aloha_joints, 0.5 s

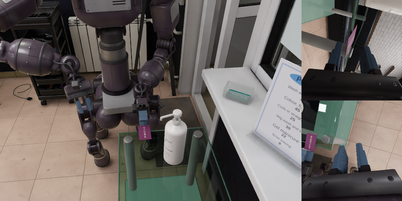R joints 65 58 -85 124 24 -63 -101, 531 -135 870, 55 18 -81, 34 -94 2, 21. L joints -4 11 -36 94 -80 -31 0, 464 99 695, 96 -6 -26, 26 -2 97, 40. Torso joints 232. Camera 1250 -7 1480, -76 14 -64, 18 98 0
[-0.074, 0.200, -0.627, 1.640, -1.404, -0.546, -0.001, 0.42, 1.130, 1.004, -1.480, 2.157, 0.427, -1.092, -1.766, 0.23, 0.232]

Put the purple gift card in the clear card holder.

[-0.014, 0.197, -0.629, 1.565, -1.535, -0.553, 0.156, 0.42, 1.130, 1.005, -1.480, 2.158, 0.426, -1.093, -1.766, 0.23, 0.232]
